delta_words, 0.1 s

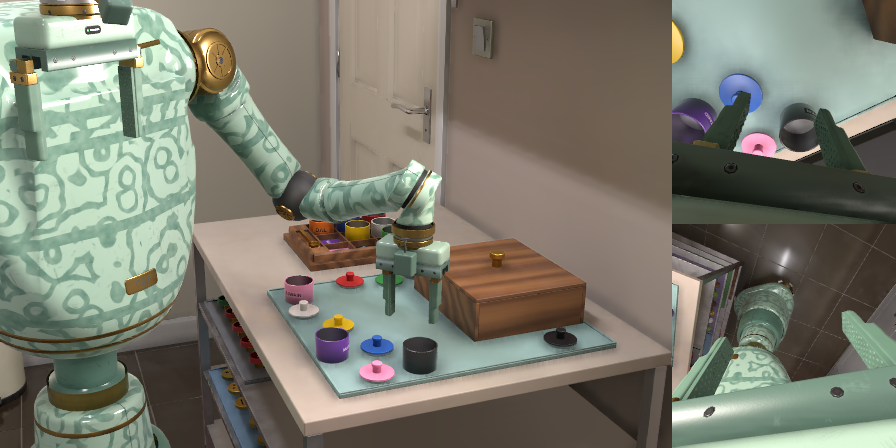R -253 191 854, 0 100 0, -57 0 -82, 110. L 119 589 1300, 0 100 -1, 90 0 -44, 65. Base. Camera 670, 0 32 95, 100 1 0

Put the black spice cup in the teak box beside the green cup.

R right 0 tipaway 0 L right 6 down 1 near 39 tipaway 0
